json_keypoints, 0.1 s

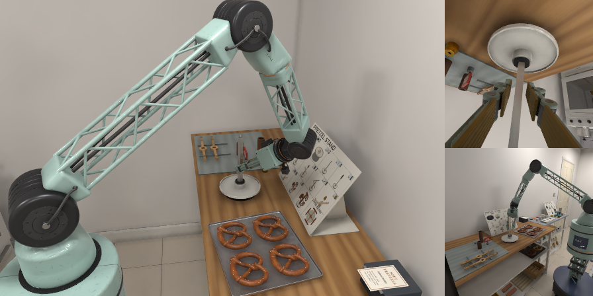R 537 -578 132, 63 47 -61, -59 81 1, 34. Base. Camera -647 -336 862, 88 -11 -47, -14 -99 -2
{"arm": {"points": [461.0, -634.3, 205.6, 553.1, -599.8, 131.6, 521.1, -556.0, 132.3]}, "base": [0.0, 0.0, 0.000]}

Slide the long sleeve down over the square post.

{"arm": {"points": [444.4, -646.6, 222.5, 536.5, -612.1, 148.6, 504.6, -568.2, 149.3]}, "base": [-0.2, 0.0, 0.000]}
